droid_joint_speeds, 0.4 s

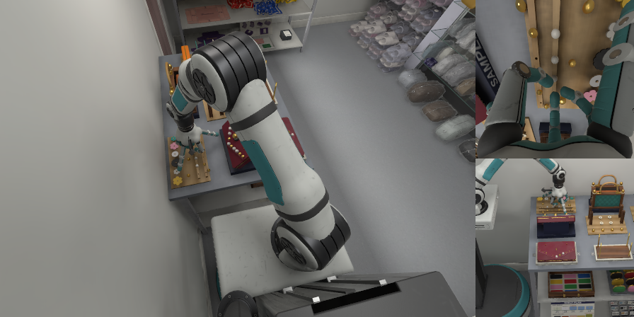R joints -29 42 101 0 38 -10, 536 261 48, 0 0 -100, 78 63 -1, 19, tips 0 -17 133, 113 -37 129, 10 14 133, -10 14 133, -113 -37 129. Torso joints 755. Base. Head -12 60. Camera 8 175 824, 49 -10 -87, -21 -98 0

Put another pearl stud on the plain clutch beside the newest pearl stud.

[0.00, 0.03, -0.01, 0.00, -0.02, 0.00, 0.88, 0.000, 0.000, 0.000, 0.000, 0.000, 0.000, 0.000, 0.000, 0.000, 0.000, 0.000, 0.000, 0.000, 0.000, 0.000, 0.000, 0.000, 0.000, 0.000, 0.00, 0.00]
